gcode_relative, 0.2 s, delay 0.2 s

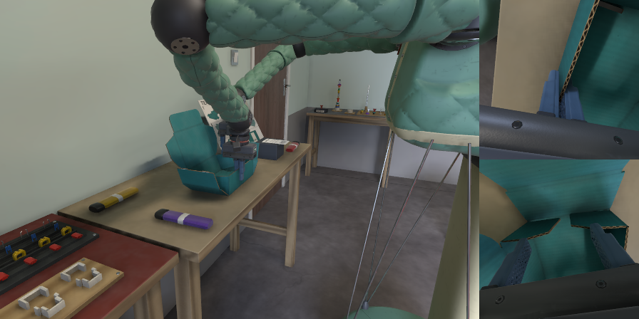R 696 -132 866, 2 0 -100, -100 1 -2, 76. L 623 7 820, 0 0 -100, 100 -2 0, 3. Base. Camera 296 978 1202, 31 -90 -30, -95 -32 0

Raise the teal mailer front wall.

T1 G91 G1 X-6.5 Y1.8 Z-1.1 A0.1 B0.2 C-1.5 S76.2
T2 G91 G1 X0.4 Y-0.2 Z-0.3 A0.0 B0.0 C0.0 S0.0
